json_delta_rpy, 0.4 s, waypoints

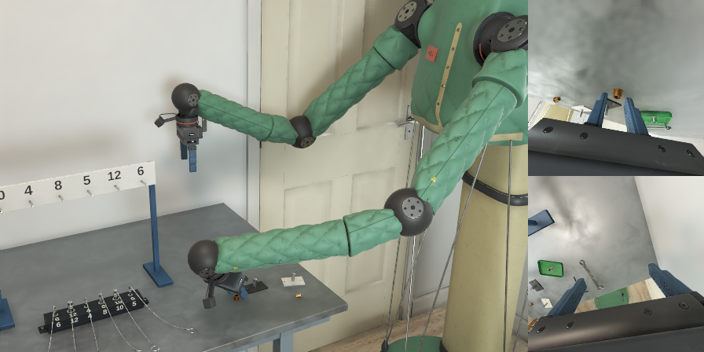R 869 -267 237, 0 0 -100, 0 -100 0, 110. L 847 181 22, -49 -39 -78, 62 -78 0, 30. Camera 1254 1521 901, -31 -88 -36, -94 33 1

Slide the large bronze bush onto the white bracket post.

{"right": {"position": {"x": 0.1, "y": 0.5, "z": 0.0}, "rotation": {"roll": 0.0, "pitch": -0.1, "yaw": 0.0}}, "left": {"position": {"x": 1.3, "y": 0.8, "z": -2.1}, "rotation": {"roll": 17.7, "pitch": -21.5, "yaw": -3.0}}}
